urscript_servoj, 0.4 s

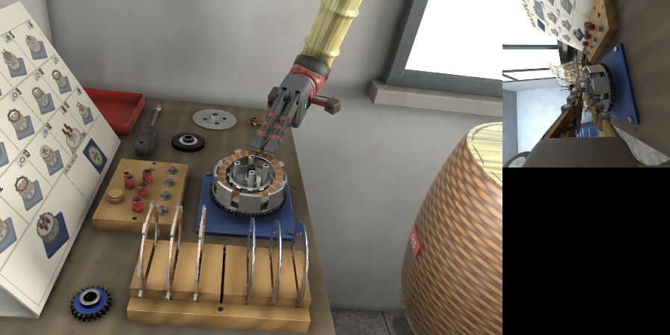R joints 37 38 40 87 61 82 -77, 489 -48 908, 17 95 -26, -5 -26 -97, 15. Torso joints 261. Base. Camera 432 552 1256, 11 -83 -55, -97 -20 12
servoj([0.6499, 0.6649, 0.7054, 1.5138, 1.0570, 1.4284, -1.3430])
rq_move(226)
set_torso([0.261])
set_base([0.000, 0.000, 0.0000])

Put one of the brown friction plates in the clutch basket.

servoj([0.6794, 0.6743, 0.6967, 1.4976, 1.0272, 1.4407, -1.3371])
rq_move(231)
